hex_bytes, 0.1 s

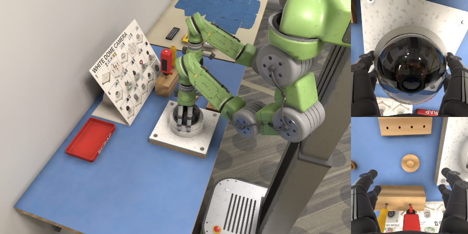R 95 912 1132, 0 100 0, -34 0 -94, 122, tips 18 -69 147, 18 69 147, -18 69 147, -18 -69 147. L 63 951 913, 3 100 -2, -16 -1 -99, 126, tips 19 74 146, 18 -69 147, -18 -69 147, -18 73 146. Base. Camera 1042, 1 72 69, 100 -2 0

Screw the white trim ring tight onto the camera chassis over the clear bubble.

8008008008008008000958008008008008008008008008008008008008047FC8027E8800A561BB8008008008008008008008157F7800800800800800800
